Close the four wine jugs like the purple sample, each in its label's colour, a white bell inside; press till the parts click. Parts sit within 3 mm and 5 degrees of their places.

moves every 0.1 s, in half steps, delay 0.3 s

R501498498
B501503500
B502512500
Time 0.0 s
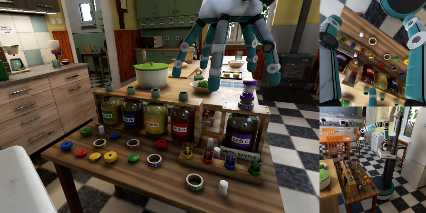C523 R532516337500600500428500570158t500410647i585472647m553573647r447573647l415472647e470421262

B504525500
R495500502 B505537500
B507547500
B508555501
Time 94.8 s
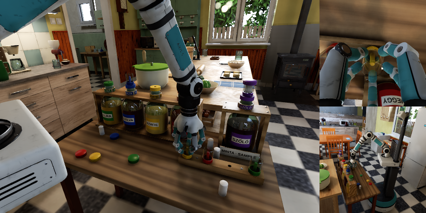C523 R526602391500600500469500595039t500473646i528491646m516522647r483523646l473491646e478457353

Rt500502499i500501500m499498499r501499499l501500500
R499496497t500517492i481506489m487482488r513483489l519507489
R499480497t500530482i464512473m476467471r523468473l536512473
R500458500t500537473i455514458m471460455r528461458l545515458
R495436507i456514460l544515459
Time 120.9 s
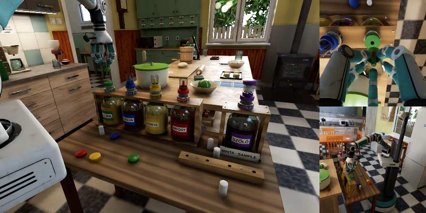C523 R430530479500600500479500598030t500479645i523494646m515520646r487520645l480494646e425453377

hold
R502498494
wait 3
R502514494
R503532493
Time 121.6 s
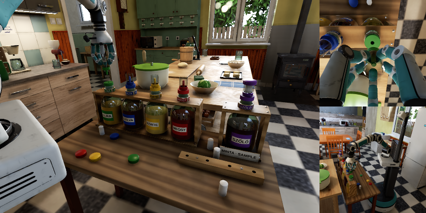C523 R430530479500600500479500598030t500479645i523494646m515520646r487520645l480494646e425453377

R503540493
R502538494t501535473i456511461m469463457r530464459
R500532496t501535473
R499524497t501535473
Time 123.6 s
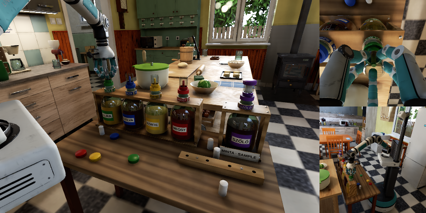C523 R431547478500600501479499598030t500479645i523494645m515519645r486519645l480494645e426456380

hold
R502494496
hold
hold
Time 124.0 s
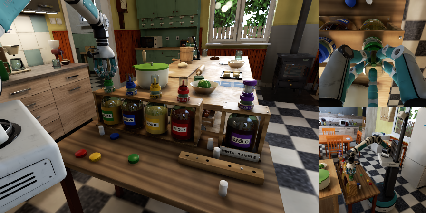C523 R431547478500600500479500598030t500479645i523494645m515519646r486519645l480494645e426456380

Rt500519490i474508484m483477484r516477484l527508483
R502496496t500499500i499500500m500499500r500499500l501500500
Ri499500500m499500500r499500500l499500500
R502496496i500500499m500500499
R502482496t500500499i499500499m499500499r500500499l500500499
R500462496i500500499m500500499l500500499
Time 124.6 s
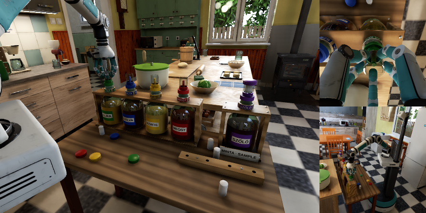C523 R431547478500600500479500598034t500477646i525493646m517521647r486521646l479494647e426455379

R496438489t500496499i503499499m501502499r498503499l496498499
R490428478500504500500t500493500i504498499m502503499r496505500l493497500
R479450454500516500500t500493502i504498501
R468484429500526500500m500502501r498502501
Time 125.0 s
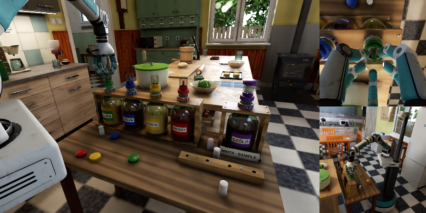C523 R431542478500600500479500598037t500476645i526493646m518523646r485522646l477494646e426454379

R467516416500532500500l498499501
R473538416500532500500
R477562427498528499500
R481576437498524499500
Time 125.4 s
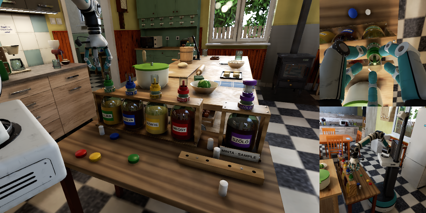C523 R426534467500600501493499600047t500469647i530491646m519525646r481526646l471491646e424444369

R487588451500518500500
R493594462500512500500
R497598472499508502500
R497598481499506502500
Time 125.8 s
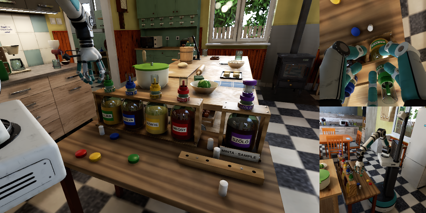C523 R421549452501600500513500599047t500469647i530491647m518525647r481526646l470491647e422438362

R500600489500504500500
R502600494
R503592497
R504578502
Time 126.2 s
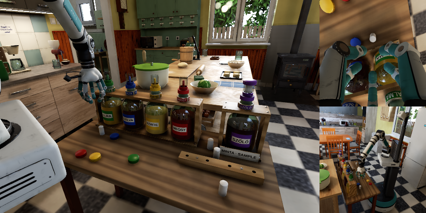C523 R420571447500600499519501598047t500469647i530491647m518525647r481526646l470491647e421442367

R503558503
R504538502
R503518499
hold
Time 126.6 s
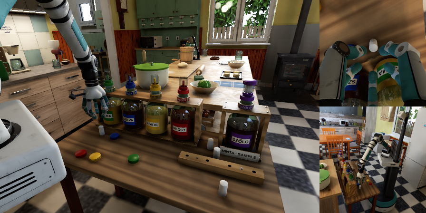C523 R421590447500600499520501598047t500469647i530491647m518525647r481526646l470491647e421452377

R499498497
hold
R501502498t500502500i498500500m499499500r501499500l502500500
R501520498502502501500t500505500i495501500m497496500r503496500l505501500
R501540498t500505500
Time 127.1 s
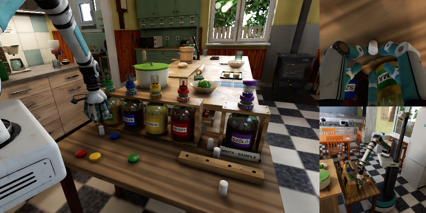C523 R421594448500600499520500598047t500469647i530491647m518525647r481526646l470491647e421455379

R499548497t500505500i495501500m497496500r503496500l505502500
R499546497t500505500i495502500m497496500r503496500l505502500
R500532496t500505500i495502500m497496500r503496500l505502500
R502518496t500505500i495502500m497496500r503496500l505502500
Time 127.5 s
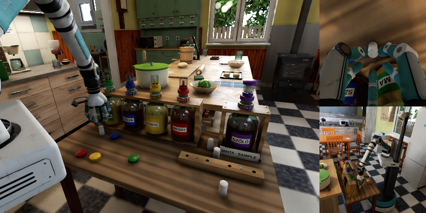C523 R421599448500600500520500598040t500473647i527491647m516523647r483523646l474491647e422458382

R501506498t500505500i495502500m497495500r503496500l505502500
Rt500505500i495502500m497495500r503496500l506502500
Rt500505500i495502500m497495500r503496500l506502500
Rt500501500i497501500m499499500r503496500l501500500
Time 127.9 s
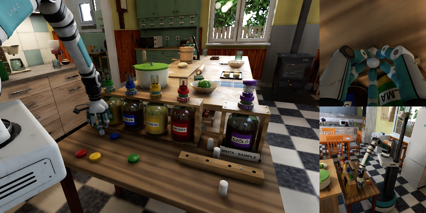C523 R421607448500600500520500598029t500479647i522493647m513518647r487518647l479493647e422463385

Rt500503498i495501497m496495497r502497498l505501497
Rt500507496i490502494m494491494r505493495l510503494
R499496497t500510494i487504492m491488492r507490492l514505492
R499480497
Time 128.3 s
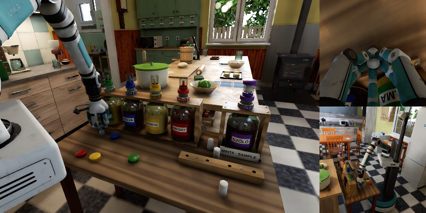C523 R421607448500600500520500598022t500482648i518495648m512516648r489516648l482495648e422463385

R497458497m492490493r507491494l513504493
R494434498t500508496
R490416498
R489400500
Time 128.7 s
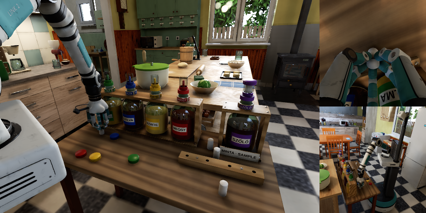C523 R421606448500600500520500598019t500483646i517495646m511515647r489515646l483495647e421462384

R488392502
R491388505
R492388508
R495388511
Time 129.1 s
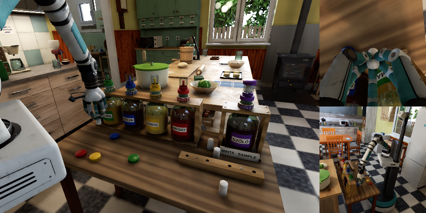C523 R419588448500600501521499598019t500483646i517495646m511514646r489515646l483495647e421452377

R499390513
R504392517
R507392523
R512394532
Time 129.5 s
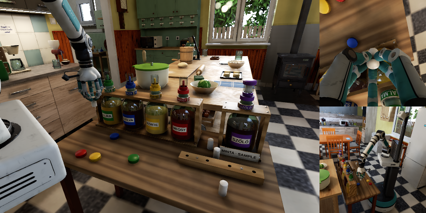C523 R417564450500600501520499598019t500483646i517495646m511514646r489515646l483495647e420442366

R520398539
R528412551
R534426563i489502495
R537454571
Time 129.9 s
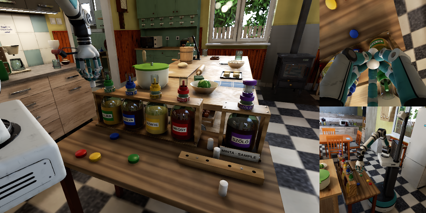C523 R419541455500600500521500598019t500483646i517495646m511514646r489515646l483495647e421438361

R536482568
R529502554
R519508537
R508504517
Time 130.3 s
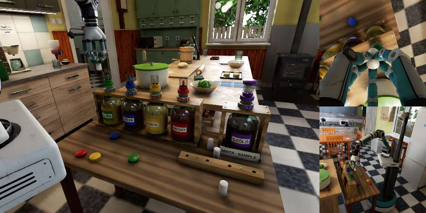C523 R426525469500600500520500598019t500483646i517495646m511514646r489514646l483495647e424443368

R501500503
hold
hold
R500510496
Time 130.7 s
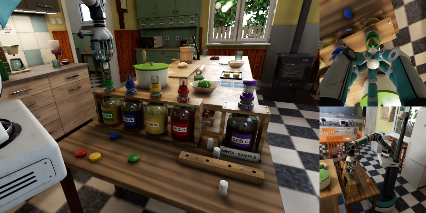C523 R430526478500600500520500598019t500483646i517495646m511514646r489514646l483495647e425452377

R501522494
R500528496
R500530496
R500534496
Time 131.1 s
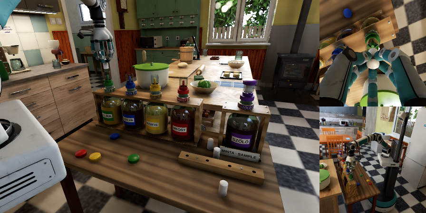C523 R430527478500600500520500598019t500483646i517495646m511514646r489514646l483495647e425452377

R502532496
R501524498
R499514497i488503494m492491494r506491495
R499506497
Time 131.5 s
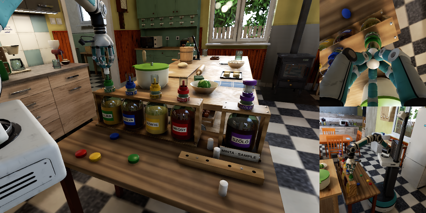C523 R430534478500600500520500598019t500483646i517495646m511514646r489514646l483495647e425453377

hold
hold
hold
Rt500505498i494501497m496495497r503495497l507502496
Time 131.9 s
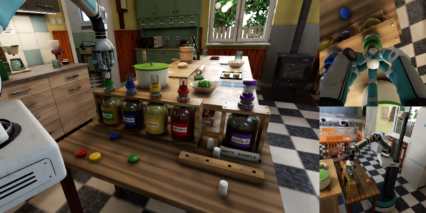C523 R430539478500600500520500598019t500483646i517495646m511514646r489514646l483495647e425454378

R500498496t500501500i499500500m500499500r500499500l501500500
Rt500499500i501500500m500501500r500501500l499500500
R500496496m500501500r500501500
R502484496t500499499i501500499m500501499r500501499l499500499
R501474498m501501499r499501499
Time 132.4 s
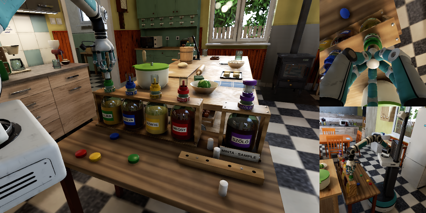C523 R430539478500600500520500598021t500482647i518494647m511515647r488515647l482494647e425454378

R499480497t500495500i505498500m503504500r497504500l495498500
R499492497t500492500i508497500m505506500r495507500l492497500
Rt500489500i510496500m506508500r494509500l490497500
Rr495506500
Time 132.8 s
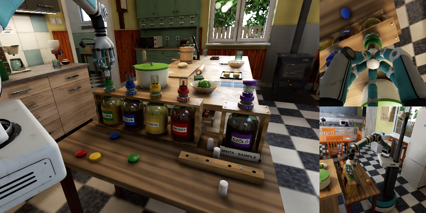C523 R430536478500600500520500598024t500480646i519494646m512517646r488516646l481494647e426453378

hold
Rt500489500i511497500m507509500r507491501l489496500
Rr507491501
Rr507491501
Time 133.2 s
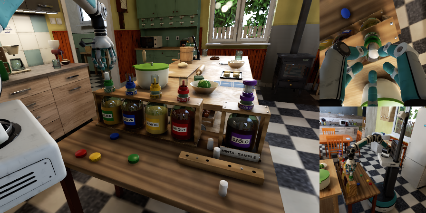C523 R430535478500600500520500598045t500469646i529491646m518524646r482525646l472491646e425453378

Rr507491500
Rr507491499
Rr506491498
Rr504494499
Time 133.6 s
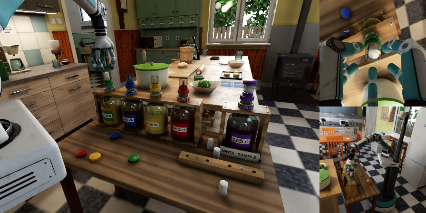C523 R430535478500600500520500598051t500460647i538488646m524532646r488516648l462488647e425453378

hold
Rr501499500
hold
hold
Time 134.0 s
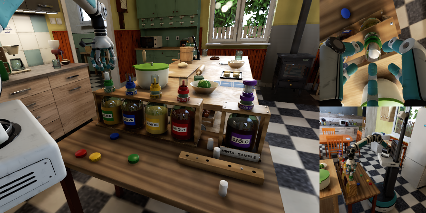C523 R430535478500600500520500598044t500459647i539488646m524533646r495507647l461487647e425453378

R484506491
R471514487
R476516490
R492516494
R501512498
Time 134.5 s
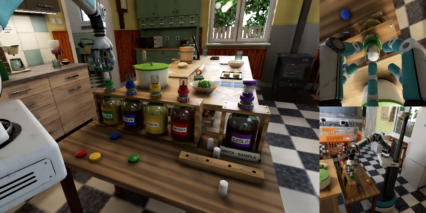C523 R428537477500600500520500598044t500459647i539488646m524533646r495507647l461487647e425453377

R501508498
R503502497
R506500496r499502501
R509500495r498503502
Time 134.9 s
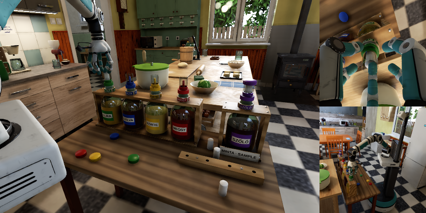C523 R426540477500600500520500598043t500459647i539488646m524533646r496506646l461487647e424453377

R509500495r496504503
R504496495r495505504
R502490496r494506504
R501478498r494506504
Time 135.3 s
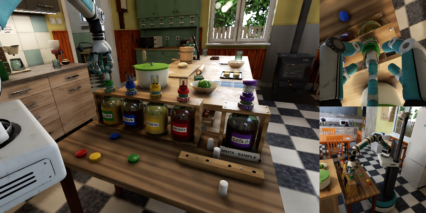C523 R427540477500600500520500598042t500459647i539488646m524533646r497505646l461487647e424453377

R501470498r496503502
R500476496r502498498
Rr504496497
Rr504496497
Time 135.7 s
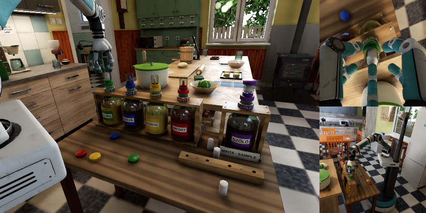C523 R428537477500600500520500598048t500459647i539488646m524533646r491511650l461487647e424452377

hold
R499498497
R494506498
R490514498
R493516497
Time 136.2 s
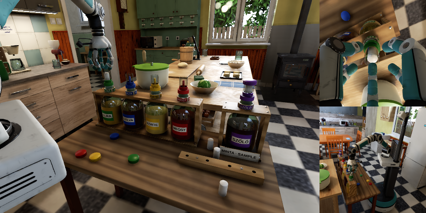C523 R428536477500600500520500598044t500459647i539488646m524533646r494507647l461487647e424452376

R497514497
R500512496
R500508496
R503502497
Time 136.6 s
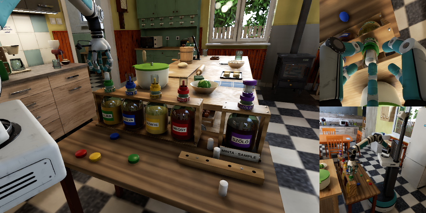C523 R426538477500600500520500598044t500459647i539488646m524533646r495507647l461487647e424452377

R506500496r500501501
R508500497r500501502
R508500497r498502503
R504496495r496503504
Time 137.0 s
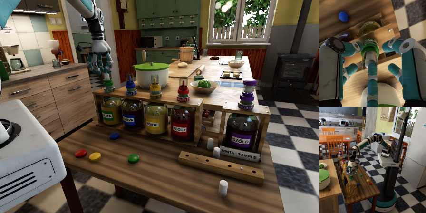C523 R426540477500600500520500598043t500459647i539488646m524533646r496506646l461487647e424453377

R502490496r493505504
R502480496r492506504
R501470498r496503500
R499474497r502499498
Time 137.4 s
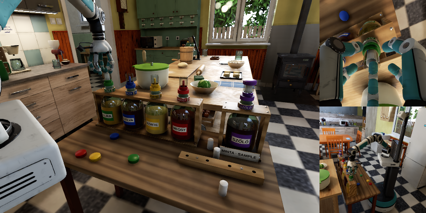C523 R428540477500600500520500598042t500459647i539488646m524533646r497505647l461487647e424453377

Rr504497497
hold
Rr502498499
R502496494t500502500i499500500m499499500r494509500l501501500
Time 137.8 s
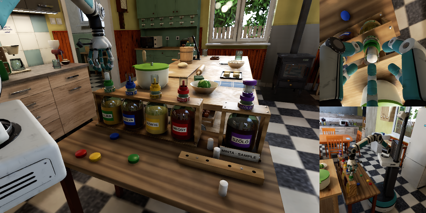C523 R428536477500600500520500598047t500459647i539488646m524533646r491509649l461487647e424452376

R510490482t500505500i496501500m497497500r487518499l505502500
R519482467i492502500r488517500
R532476446t500505500i496501500m497497500l505501500
R541474431500498500500t500505500i496501500m497496500l505501500
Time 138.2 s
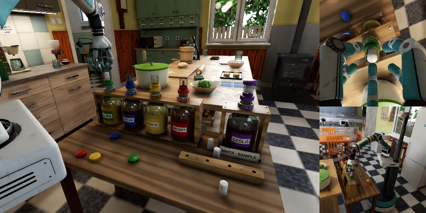C523 R428535476500600500520500598046t500460646i538488646m524532646r492511647l462488647e424452376

R548474419500496500500i497501500l504501500
R554478410498492499500t500501500i499500500m500499500r500500499l501501500
R558486407498490499500t500507497i490503496m494492496r506492495l510504496
R558494407500490500500t500501500i499500500m500499500r500501500l501500500
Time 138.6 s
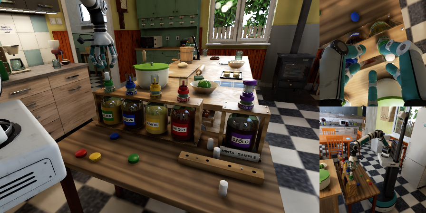C523 R436531464500600501519499598050t500467646i533489646m520528646r482525647l468489647e427443367

R560500408500488500500t500503499i496501499m498497499r502497499l504501499
R561506409498488499500t500497502i503499502m501502502r497504503l496499502
R561514411498488499500t500498501
R560520413498488499500r498503501
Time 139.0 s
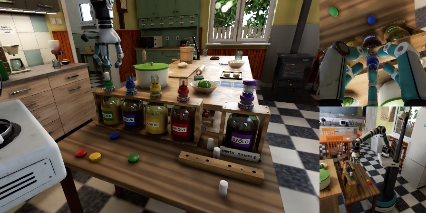C523 R448529445500600501512499599042t500471645i528491645m518524645r484522645l473491645e430432352

R562524413498488499500
R563528416498488499500
R564534419500488500500
R565538421501490498500
